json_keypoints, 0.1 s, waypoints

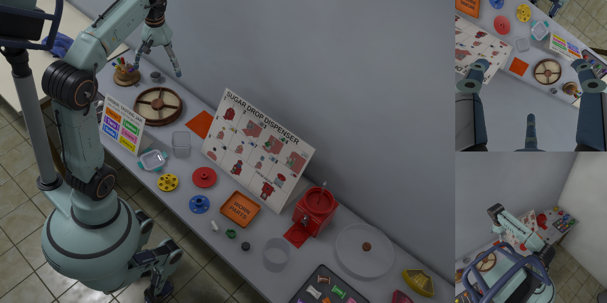R 340 66 429, 0 0 -100, 0 100 0, 142, tips 0 -82 147, 71 41 147, -71 41 147. Base. Camera -262 -798 1324, 44 41 -80, 69 -72 1
{"arm": {"points": [339.6, 65.5, 549.3, 339.6, -15.5, 429.3, 339.6, 146.6, 429.2], "thumb": [0.0, -81.8, 146.7], "index": [70.7, 40.8, 146.7], "middle": [-70.7, 40.8, 146.7]}, "base": [0.0, 0.0, 0.000]}

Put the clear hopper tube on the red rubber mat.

{"arm": {"points": [339.4, 57.0, 547.3, 339.5, -24.0, 427.3, 339.4, 138.1, 427.3], "thumb": [0.0, -77.8, 146.7], "index": [66.7, 38.8, 146.7], "middle": [-66.7, 38.8, 146.7]}, "base": [0.8, 0.5, 0.001]}
